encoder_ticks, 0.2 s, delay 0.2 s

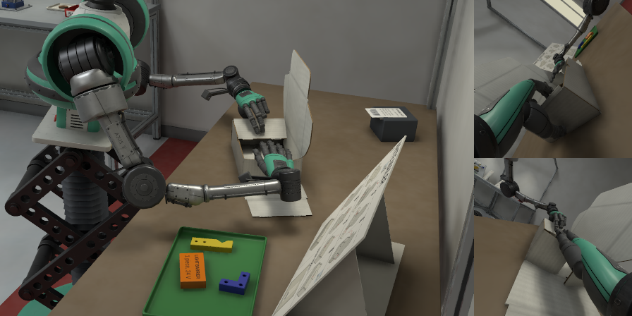R joints 28 22 -14 76 98 -89 -78, 461 -97 10, -13 58 -81, 4 82 58, 27, tips 49 106 74, 27 143 97, 5 153 102, -18 145 98, -40 124 84. L joints 7 37 -8 109 99 -57 -83, 456 127 54, 38 -48 -79, -8 83 -55, 68, tips 15 -5 125, 24 -88 126, 6 -88 125, -10 -41 63, -21 -39 60. Torso joints 240. Base. Camera 294 -1464 748, 6 90 -44, 100 -5 4
2372,2297,1891,2915,3160,1040,1157,27,49,106,74,27,143,97,5,153,102,-18,145,98,-40,124,84,2123,2467,1960,3284,3172,1397,1109,68,15,-5,125,24,-88,126,6,-88,125,-10,-41,63,-21,-39,60,240,0,0,2048

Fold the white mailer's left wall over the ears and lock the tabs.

2374,2291,1888,2892,3158,1038,1147,29,49,104,76,27,144,96,5,153,102,-17,144,98,-40,123,85,2128,2451,1939,3260,3165,1397,1099,68,15,-5,125,24,-88,126,6,-89,125,-10,-38,69,-21,-39,59,239,0,0,2048
